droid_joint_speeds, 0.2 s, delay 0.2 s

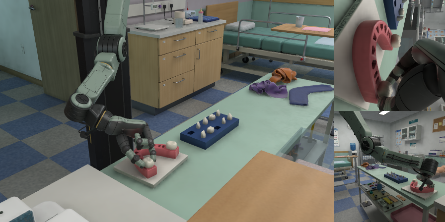R joints 56 28 52 60 -90 -162, 562 -338 66, 75 -4 -66, 10 99 5, 12, tips 19 34 148, 21 77 150, 8 54 76, -13 52 67. Torso joints 755. Camera 1185 -882 605, -64 65 -41, 71 70 0

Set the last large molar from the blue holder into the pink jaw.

[0.00, 0.01, -0.02, 0.00, 0.01, -0.02, 0.89, -0.005, -0.041, 0.006, -0.005, 0.041, 0.006, 0.000, 0.000, 0.000, 0.000, 0.000, 0.000, 0.000]
